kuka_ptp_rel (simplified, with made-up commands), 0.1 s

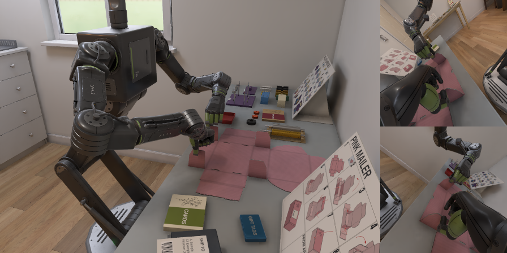R joints 56 55 -80 114 99 -44 -48, 360 -98 66, 0 17 -99, 0 99 17, 7, tips 17 34 103, 17 68 108, 6 44 74, -10 40 66, -22 39 60. L joints 18 37 -27 115 79 -79 -48, 350 102 65, 0 -16 -99, -1 99 -16, 8, tips 17 -33 102, 17 -68 108, 6 -44 75, -10 -40 66, -21 -39 60. Torso joints 420. Base. Camera 617 -973 590, -29 86 -42, 95 31 -1

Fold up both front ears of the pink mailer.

R: PTP_REL {A1 -2.46, A2 -1.54, A3 1.04, A4 -1.68, A5 2.71, A6 1.93, A7 -3.74}
R: GRIP(9.6)
R: SET_thumb({thumb_x -0.5, thumb_y -1.3, thumb_z 0.9})
L: PTP_REL {A1 -1.32, A2 -1.58, A3 -0.05, A4 -1.36, A5 0.76, A6 2.18, A7 -2.25}
L: GRIP(10.6)
L: SET_thumb({thumb_x 0.6, thumb_y 1.0, thumb_z 1.1})
